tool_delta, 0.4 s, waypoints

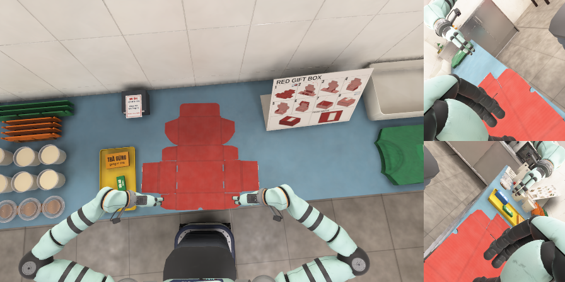R 116 1030 -22, -17 99 0, -99 -17 -1, 22, tips 13 22 105, 18 56 105, 3 57 105. L -236 1031 -27, 16 99 1, -99 16 -1, 22, tips 13 -22 105, 18 -57 105, 3 -57 105. Base. Camera 1990, 0 98 21, 100 0 0

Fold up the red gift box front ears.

R500485589499500499501t500500500i500501500m500501500 L500515589501500499499t500500500i500500500m500499500 B499500500
